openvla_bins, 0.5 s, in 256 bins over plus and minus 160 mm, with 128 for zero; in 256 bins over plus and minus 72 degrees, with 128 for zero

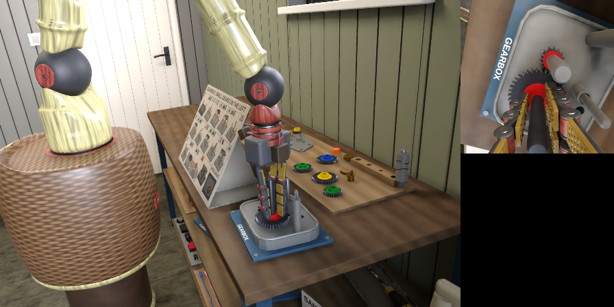R 95 125 824, 9 93 35, 79 -29 55, 22. Base. Camera 494, -10 -93 -36

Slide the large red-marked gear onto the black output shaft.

128 131 129 128 128 128 24 128 128 128
